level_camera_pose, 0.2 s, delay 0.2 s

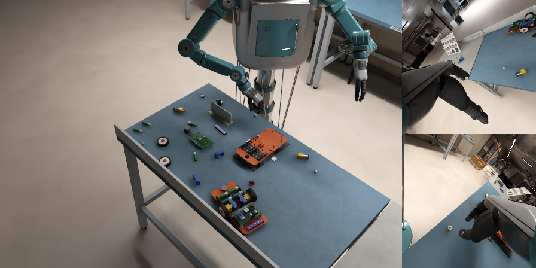R 276 1325 1555, 4 100 -3, 79 -5 -61, 14, tips 15 27 124, 16 67 125, 6 44 74. L 666 1062 1381, 0 100 0, -6 0 100, 96, tips 15 12 123, 21 -106 124, 4 -106 125. Base. Camera 1389, 0 69 72, 100 0 0
R569831639504600497579495439014t500500500i500500500m500500500 L667765595500600500494500600096t500500500i500500500m500500500 B500500500

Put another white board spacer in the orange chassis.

R569834642504600497584495446014
